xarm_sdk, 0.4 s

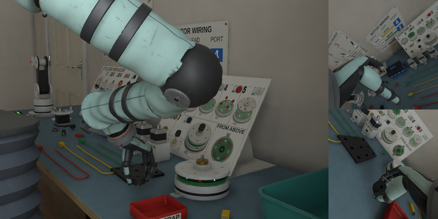R 372 -161 48, 0 0 -100, 99 -15 0, 30, tips 13 17 105, 20 59 106, 6 59 105. L 478 292 455, -1 0 -100, -100 0 1, 81, tips 13 10 103, 18 -89 104, 3 -90 105. Base. Camera -202 -724 339, 76 64 -16, 64 -76 0
right.set_servo_cartesian([372.1, -161.4, 47.8, -180.0, 0.2, 81.3])
right.set_gripper_position(312)
right.move_thumb(12.9, 16.8, 104.8)
right.move_index(19.9, 59.1, 105.7)
right.move_middle(5.6, 58.9, 105.3)
left.set_servo_cartesian([478.3, 292.3, 455.0, 179.7, 0.1, -90.0])
left.set_gripper_position(850)
left.move_thumb(12.7, 10.3, 103.3)
left.move_index(17.8, -89.0, 104.3)
left.move_middle(3.4, -89.5, 105.2)
base.move(0.0, 0.0, 0.0)

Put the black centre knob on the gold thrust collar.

right.set_servo_cartesian([434.8, -193.4, 96.1, -180.0, -0.2, 94.8])
right.set_gripper_position(153)
right.move_thumb(13.8, 33.4, 100.7)
right.move_index(18.9, 51.6, 103.7)
right.move_middle(5.6, 52.4, 103.3)
left.set_servo_cartesian([479.0, 292.0, 454.4, 179.7, 0.1, -90.0])
